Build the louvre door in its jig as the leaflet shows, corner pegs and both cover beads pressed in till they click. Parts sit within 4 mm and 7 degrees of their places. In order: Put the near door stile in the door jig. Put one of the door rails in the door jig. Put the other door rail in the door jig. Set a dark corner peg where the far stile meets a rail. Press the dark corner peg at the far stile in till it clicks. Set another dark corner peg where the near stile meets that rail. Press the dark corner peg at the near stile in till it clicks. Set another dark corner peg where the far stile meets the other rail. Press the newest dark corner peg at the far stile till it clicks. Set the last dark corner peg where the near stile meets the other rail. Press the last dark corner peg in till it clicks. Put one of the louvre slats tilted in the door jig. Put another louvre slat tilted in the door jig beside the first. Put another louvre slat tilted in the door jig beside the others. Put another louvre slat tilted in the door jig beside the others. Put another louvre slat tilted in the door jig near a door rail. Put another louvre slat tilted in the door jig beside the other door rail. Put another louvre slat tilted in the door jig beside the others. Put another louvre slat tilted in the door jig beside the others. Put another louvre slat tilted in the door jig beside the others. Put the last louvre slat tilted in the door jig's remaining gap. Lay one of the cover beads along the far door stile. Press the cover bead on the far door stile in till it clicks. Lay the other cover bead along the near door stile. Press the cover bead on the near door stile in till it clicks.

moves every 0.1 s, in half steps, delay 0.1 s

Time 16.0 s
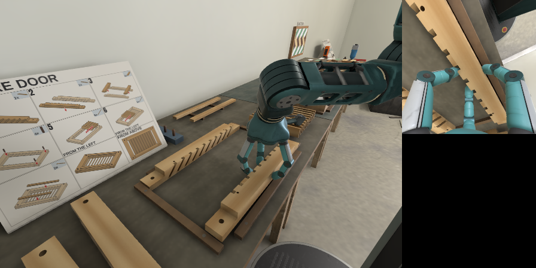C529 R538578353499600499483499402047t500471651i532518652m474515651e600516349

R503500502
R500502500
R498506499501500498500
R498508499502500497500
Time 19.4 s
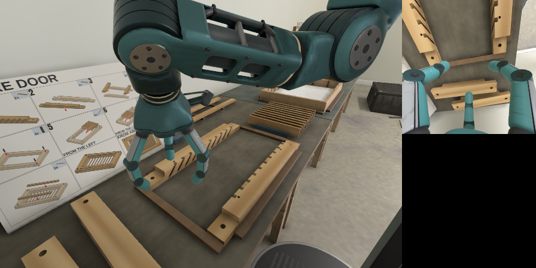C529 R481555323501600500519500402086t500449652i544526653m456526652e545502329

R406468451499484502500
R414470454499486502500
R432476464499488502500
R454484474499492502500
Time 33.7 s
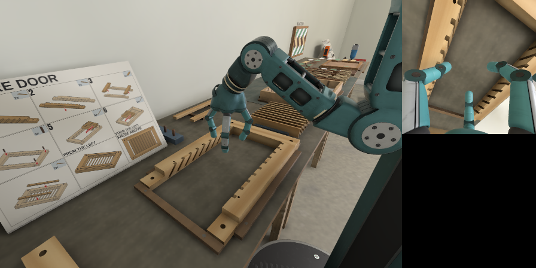C529 R519570376500600499574500433080t500452652i542524652m458524653e584542338

R470496458500492500500t500497500i502501500m498501500
R457494438500488500500
R445492421500484500500
R440492411499484502500
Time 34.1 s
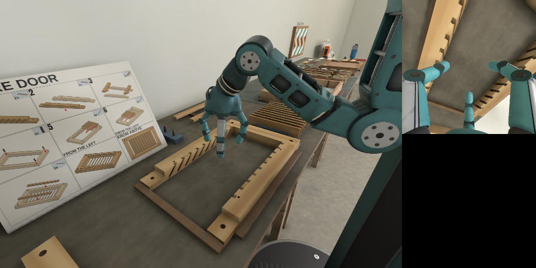C529 R512569366500600500579500438086t500449652i544525652m456525653e581542340

R435492408499482502500
R437492409497482500500
R437492409497482500500
R437492409499484502500
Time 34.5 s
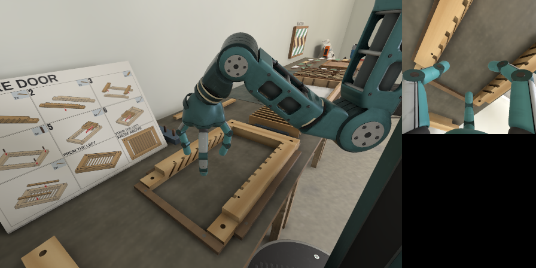C529 R499567348500600499586500449086t500448652i544525652m456525653e570541340

R438492407499484502500
R438492407500482500500
R438494407500482500500
R437494409499482502500
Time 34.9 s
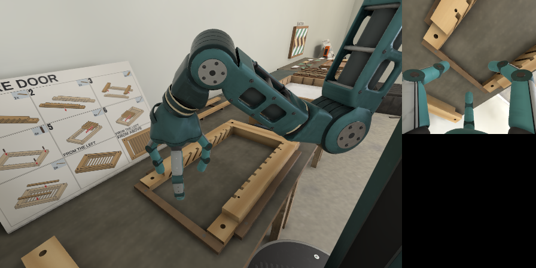C529 R486566329500600500591500460086t500448652i544525652m456525653e557538334

R439496410497482500500
R440498409497482500500
R438502407499484502500
R438506407499484502500
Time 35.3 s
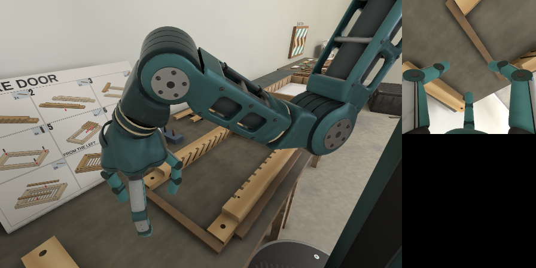C529 R473565310500600499596499471086t500448652i544525652m456525653e545533326

R440512409499482502500
R440518411499482502500
R447526419499484502500
R454530433500488500500
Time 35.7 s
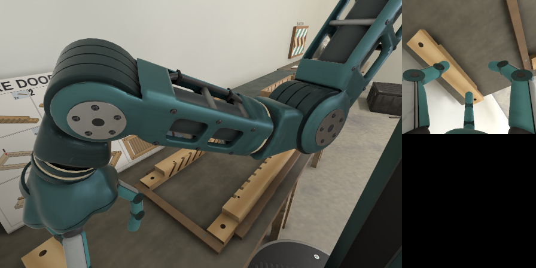C529 R461568291501600500599499483086t500448652i544525652m456525653e534524316

R467526451500490500500
R478518470500494503500
hold
R497502498
